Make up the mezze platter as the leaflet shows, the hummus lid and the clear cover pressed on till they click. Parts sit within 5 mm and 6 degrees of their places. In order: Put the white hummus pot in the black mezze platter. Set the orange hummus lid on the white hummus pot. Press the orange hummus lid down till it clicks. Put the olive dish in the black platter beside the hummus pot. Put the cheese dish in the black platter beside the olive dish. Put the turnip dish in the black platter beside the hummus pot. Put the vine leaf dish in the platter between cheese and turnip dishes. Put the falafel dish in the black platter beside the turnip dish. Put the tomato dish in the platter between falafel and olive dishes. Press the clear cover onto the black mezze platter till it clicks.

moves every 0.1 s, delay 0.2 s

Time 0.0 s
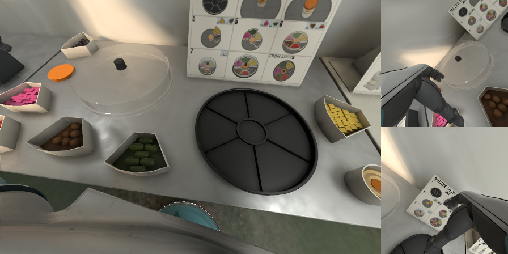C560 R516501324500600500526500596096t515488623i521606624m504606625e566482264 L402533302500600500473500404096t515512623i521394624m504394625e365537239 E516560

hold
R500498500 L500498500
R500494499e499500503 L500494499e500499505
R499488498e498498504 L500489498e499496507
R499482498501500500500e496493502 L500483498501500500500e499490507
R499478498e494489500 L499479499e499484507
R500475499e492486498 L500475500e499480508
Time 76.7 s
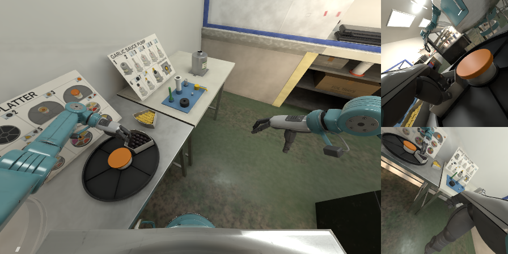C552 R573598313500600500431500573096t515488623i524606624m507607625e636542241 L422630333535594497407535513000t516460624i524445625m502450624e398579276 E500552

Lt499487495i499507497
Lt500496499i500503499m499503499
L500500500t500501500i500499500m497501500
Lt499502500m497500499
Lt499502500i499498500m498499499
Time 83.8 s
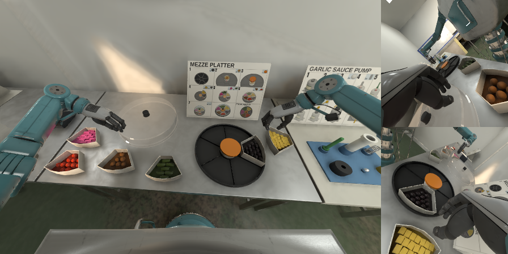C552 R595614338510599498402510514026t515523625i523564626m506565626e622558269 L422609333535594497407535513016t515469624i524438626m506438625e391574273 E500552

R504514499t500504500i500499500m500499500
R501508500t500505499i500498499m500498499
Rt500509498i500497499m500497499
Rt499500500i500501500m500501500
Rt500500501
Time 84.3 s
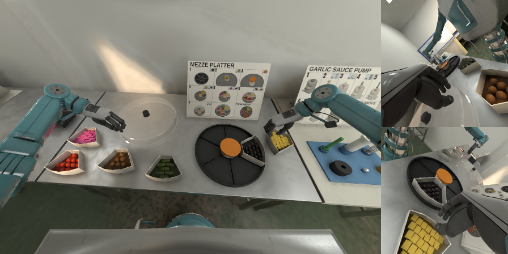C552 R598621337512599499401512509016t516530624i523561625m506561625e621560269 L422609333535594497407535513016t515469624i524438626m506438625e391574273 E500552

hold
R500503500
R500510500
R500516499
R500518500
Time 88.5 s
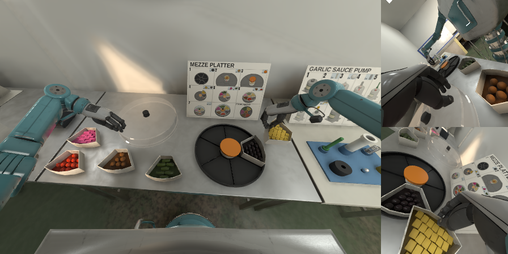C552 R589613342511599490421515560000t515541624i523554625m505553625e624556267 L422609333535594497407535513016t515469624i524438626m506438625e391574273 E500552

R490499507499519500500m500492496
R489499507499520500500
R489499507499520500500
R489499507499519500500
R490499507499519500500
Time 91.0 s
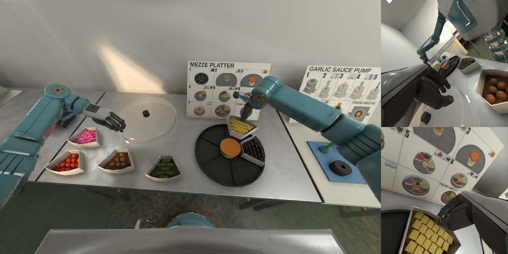C552 R566617356486598484549521585000t515541624i523553625m505554625e606564284 L422610333535594497407535513016t515469624i524438626m506438625e391574273 E500552

R500509499499503499500
R500512499
R500516499499501500500
R501519500
R500518500
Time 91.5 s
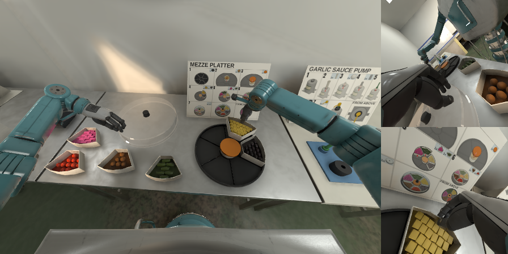C552 R566621355486598483552522582000t515541624i523553625m505554625e604566284 L422610333535594497407535513016t515469624i524438626m506438625e391574273 E500552

R501515501
R501511502
R501509501
hold
R500501500
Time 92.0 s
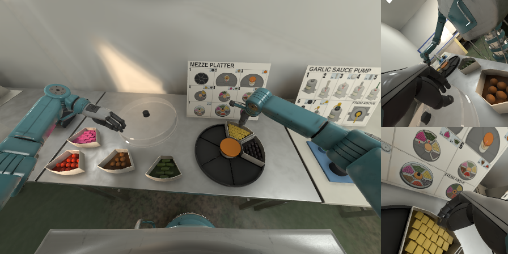C552 R567630356486597482553522582000t515541624i523553625m505554625e603570284 L422610333535594497407535513016t515469624i524438626m506438625e391574273 E500552

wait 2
Rt501511496i499495498m500496498
Rt500499500i500499500m500499500
Ri500501500m500501500
Rt500499500i500502500m500502500
Rt500499500i500503500m500503500
Rt500498500i500503500m500503500
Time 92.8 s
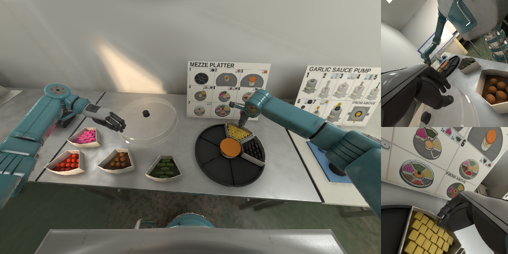C552 R566630356486597482553522582001t515539625i524554625m505555625e603570284 L422610333535594497407535513016t515469624i524438626m506438625e391574273 E500552

Rt500491499i500507500m500507500
Rt500493499
Rm501504500
hold
R500496500
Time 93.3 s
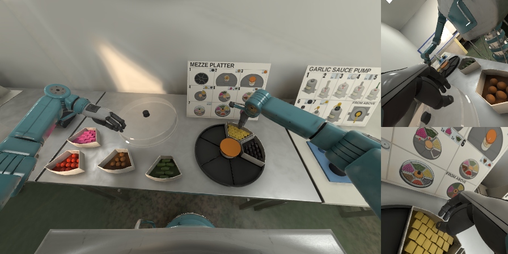C552 R567630356486597482553522582015t514532624i524562625m506562625e603570284 L422610333535594497407535513016t515469624i524438626m506438625e391574273 E500552

R500489500
R500479500e505489503
R500469500
R500465500
R500467500
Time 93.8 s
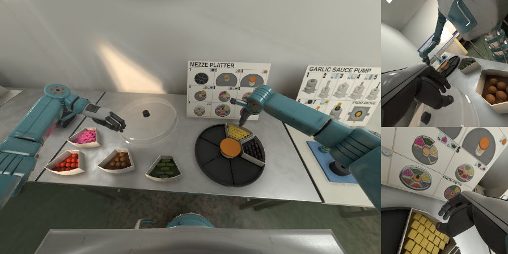C552 R566622356486597483553522582016t515531624i524562625m506562625e604566285 L422609333535594497407535513016t515469624i524438626m506438625e391574273 E500552

R500474500
R500481500
R500489500
hold
hold
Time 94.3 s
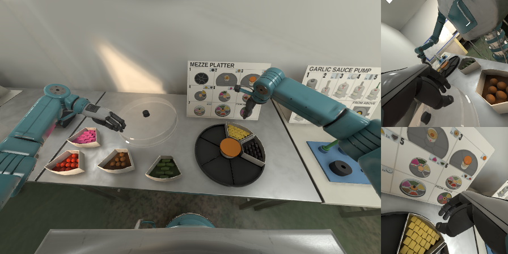C552 R567610356486597483553522582016t515531624i524562625m506562625e606561286 L422609333535594497407535513016t515469624i524438626m506438625e391574273 E500552

R499500500
hold
R500500500 B500500499
B499499490
B499499477
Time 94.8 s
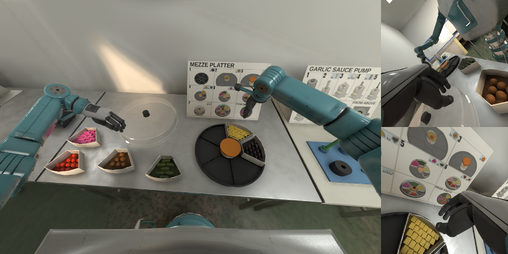C552 R566609356486597482553522582016t515531624i524562625m506562625e606561286 L422609333535594497407535513016t515469624i524438626m506438625e391574273 E500552

B498498471
B498498477
hold
hold
hold
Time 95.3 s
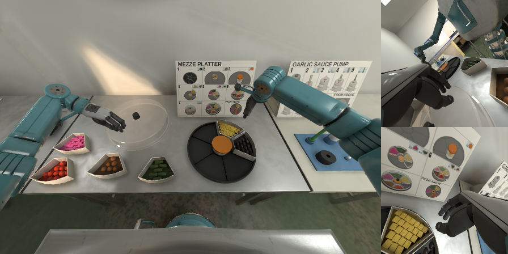C552 R566609356486597483553522582016t515531624i524562625m506562625e605561286 L422609333535594497407535513016t515469624i524438626m506438625e391574273 E500552

hold
hold
R500499497500497500500 L493501500500497502500
R500498493501494499500 L484502500500494504500
R501497487502489499500 L474502500500490507500
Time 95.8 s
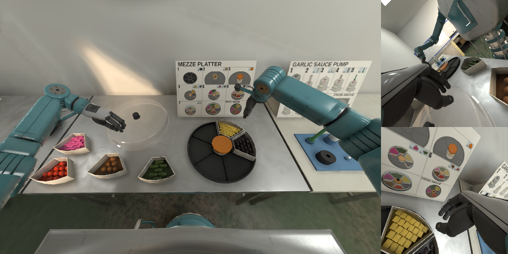C552 R567609355486597482551522583016t515531624i524562625m506562625e606561285 L421610333534594497407534511016t515469624i524438626m506438625e390574272 E500552

R503496483502486499500 L467503500500487509500
R503495481502484499500 L462504500500485511500
R502495480502483499500 L460505501499485511500
R502495480502482499500 L459505501499484511500
R502495480503482499500 L460505501498484512500
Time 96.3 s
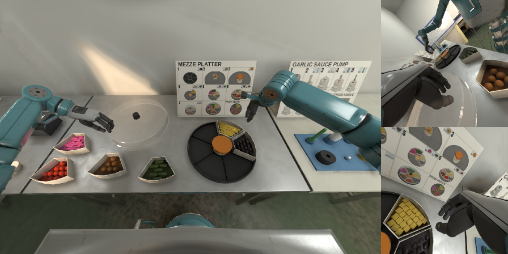C552 R568607347493598484529518594016t515531624i524562625m506562625e615560278 L403612334518598503402518489016t515469624i524438626m506438625e383571265 E500552

R503495480503482499500 L460504501497484512500
R503495480502482500500 L460504502496485511500
R503495480502483500500 L461505502496485510500
R502495480503483500500 L463506502496485510500
R503494480503483500500 L470509502496487508500
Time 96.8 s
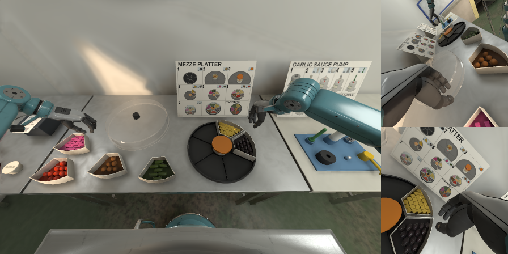C552 R569604336499599488497512599016t515531624i524562625m506562625e624556267 L381614334498600499408498461016t515469624i524438626m506438625e379566262 E500552

R503494480502482501500 L478512501497491506500
R503495480502482501500 L488514501
R503495480503483501500 L494513500
R503495479503483501500 L498509500500500501500
R503495479502482501500
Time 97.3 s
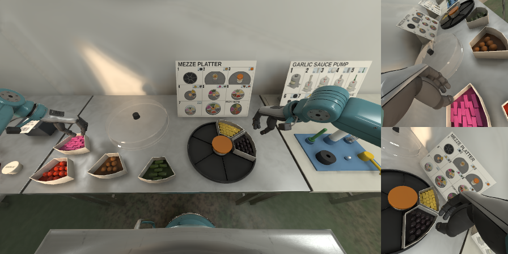C552 R571601326502600494465506594016t515531624i524562625m506562625e631550255 L370620334490599494415488449016t515469624i524438626m506438625e380566264 E500552

R503495481502483501500
R503495482502484501500
R503496483502486501500
R502497486502488502500
R501498490501491501500
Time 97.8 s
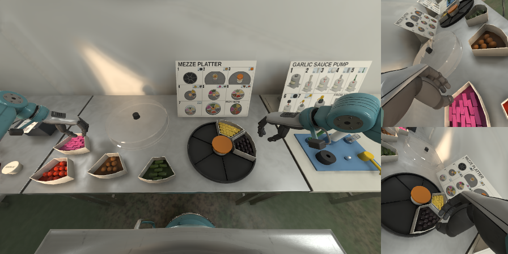C552 R573599316501600499439502579016t515531624i524562625m506562625e635543244 L370621335489599493415487449016t515469624i524438626m506438625e380566264 E500552

R501499494500494501500
R501499497
R500500499500499500500
R500500500
hold
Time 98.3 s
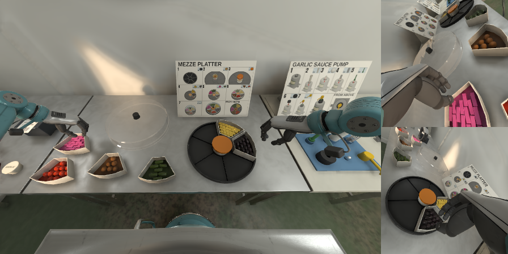C552 R573598313500600500431500573016t515531624i524562625m506562625e636541241 L370621335489599494415487449016t515469624i524438626m506438625e380566264 E500552

hold
L500507501
L500514501
L501518501
L500518500
L500516500
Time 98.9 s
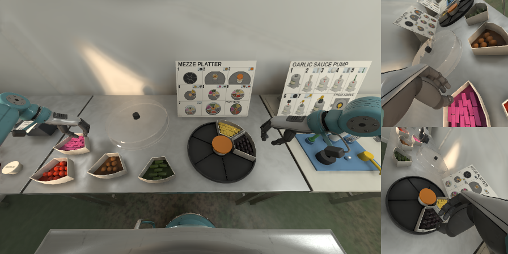C552 R573598313500600500431500573016t515531624i524562625m506562625e636541241 L370625335489599494415487449016t515469624i524438626m506438625e381567265 E500552

L500512500
L500507500
hold
hold
hold
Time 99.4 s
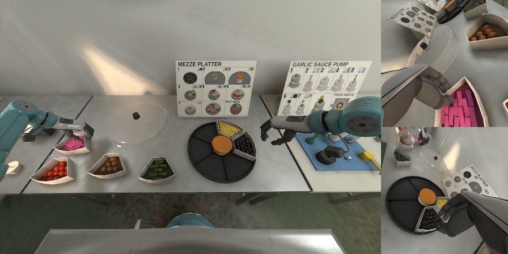C552 R573598313500600500431500573016t515531624i524562625m506562625e636541241 L370631335489599493415487449016t515469624i524438626m506438625e383569266 E500552

Lt500495500i500506500m500505500
hold
Lt500495500i500506500
Lt500495500i500507499m500505500
Lt500496500i500506500m500505500
Lt500496500i500505500m500505500
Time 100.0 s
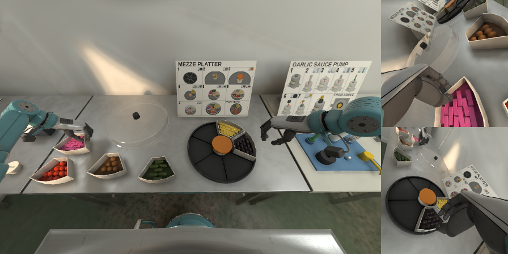C552 R573598313500600500431500573016t515531624i524562625m506562625e636541241 L370631335489599494415487449005t515464624i524444626m506443625e383569266 E500552

Lt500499500i500502500m500501500
Lt501491497i499504498m500502498
Lt502483493i498507496m499506496
Lt503478491i497510495m499508495
L500496500t502481492
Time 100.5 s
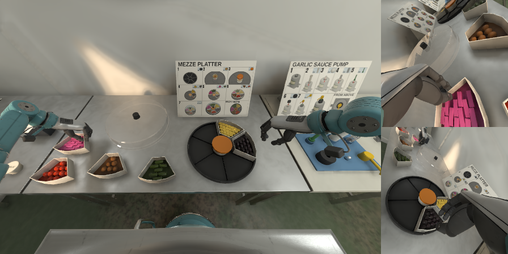C552 R573598313500600500431500573016t515531624i524562625m506562625e636541241 L370631335489599493415487449000t515461624i524447626m506446625e383569266 E500552

L500489500t502481492i497511496m499509496
L500481500
L500474500
L500471500
L500473500e492488496
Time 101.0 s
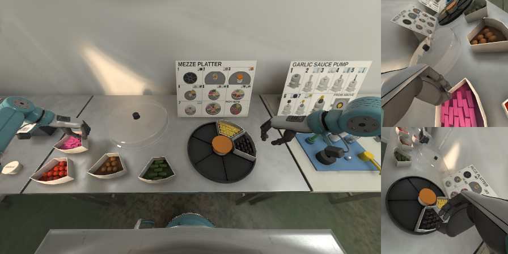C552 R573598313500600500431500573016t515531624i524562625m506562625e636541241 L370624335489599494415487449000t515461624i524448626m505447624e381567265 E500552

L500478500
L500484500
L500490500
L500495500
hold
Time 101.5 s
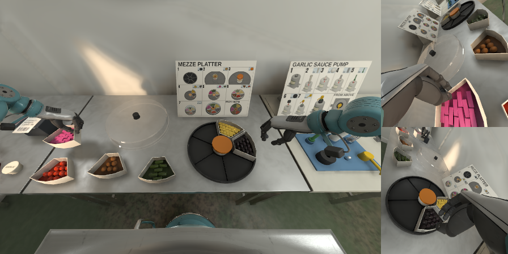C552 R573598313500600500431500573016t515531624i524562625m506562625e636541241 L370614335489599494415487449000t515461624i524448625m505447624e378563263 E500552

hold
hold
L500491500
L503481500
L513473498500504500500
R500500500 L526473495499508501500
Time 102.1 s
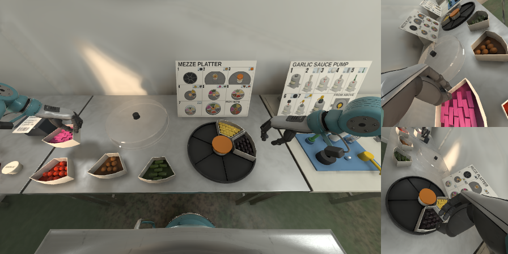C552 R573598313500600500431500573016t515531624i524562625m506562625e636541241 L370611335489599494415487449000t515461624i524448625m505447624e378562263 E500552

L539483494499511501500t503479491m500507496
L547494493500513501500
L551499492500515500500
L552500492499515500500
L552500492499515500500
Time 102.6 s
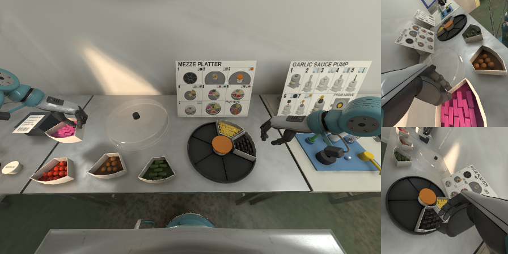C552 R573598313500600500431500573016t515531624i524562625m506562625e636541241 L388603332486599496408486464000t515461624i524448625m506447624e377563260 E500552

L552500492500515501500
L551500492500515501500
L551500492499515500500e511506514
L551500492500515500500e514507516
L551499492500515501500e517509518
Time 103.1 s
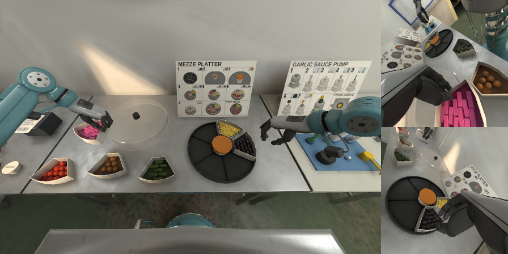C552 R573598313500600500431500573016t515531624i524562625m506562625e636541241 L415603328484599499402484491000t515461624i524448625m506447624e381567265 E500552

L551499492500515501500i496511495m500507497
L551499493500515501500
L551500493500514500500
L551500492500514500500
L551499491500515500500
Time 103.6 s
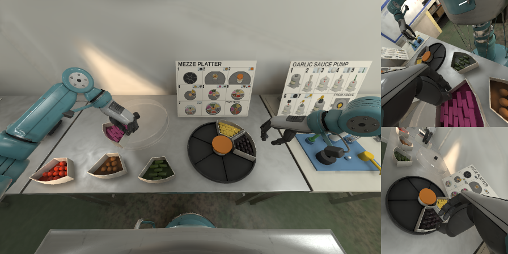C552 R573598313500600500431500573016t515531624i524562625m506562625e636541241 L442602324483598504403482519000t514461624i523448625m506447624e393572276 E500552

L551499492501515501500
L551500492501515501500
L551500492500515501500
L551499492500515500500e536495521
L551499492501515500500e535489520
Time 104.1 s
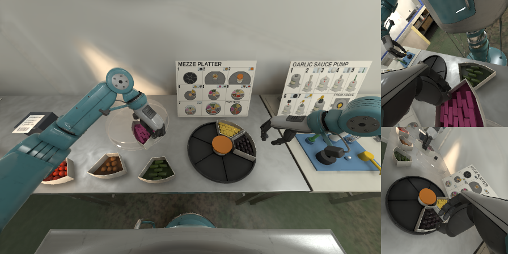C552 R573598313500600500431500573016t515531624i524562625m506562625e636541241 L470603320483598509412481544000t514461624i522448625m506447624e411575288 E500552

L550500492501514500500e538491518
L550500492501514500500e543492515
L551499492501515500500e542485515
L551500492501515500500e540476515
L547506492501514501500e541482510
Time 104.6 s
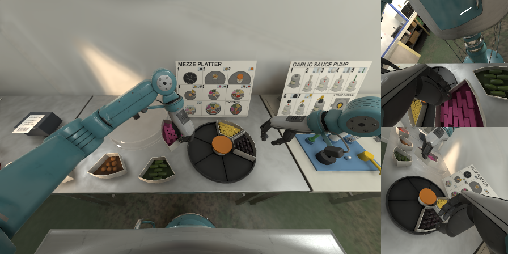C552 R573598313500600500431500573016t515531624i524562625m506562625e636541241 L497603316486598514428480566000t514461624i522448625m506447624e432569297 E500552

L542513493501513500500e541493502
L527524495501508500500e527505497
L511530498
L502527500
L500517501
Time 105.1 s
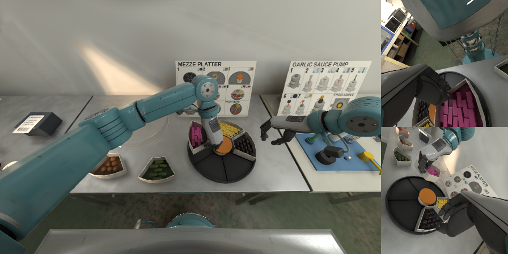C552 R573598313500600500431500573016t515531624i524562625m506562625e636541241 L517610313488598518443478579000t514461624i522448625m506447624e448567298 E500552

L500509500
hold
hold
hold
L500504500501499501500
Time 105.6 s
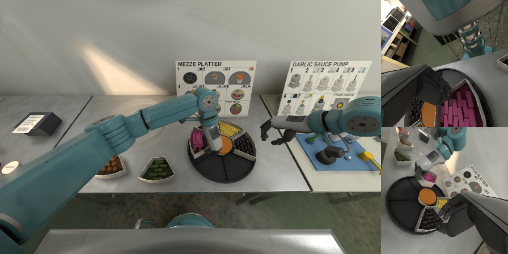C552 R573598313500600500431500573016t515531624i524562625m506562625e636541241 L517617314488598518443479579000t514461624i522448625m506447624e449569297 E500552

L500509500502499501500
L500515499502499501500
L499520499
L499521500
L499518500
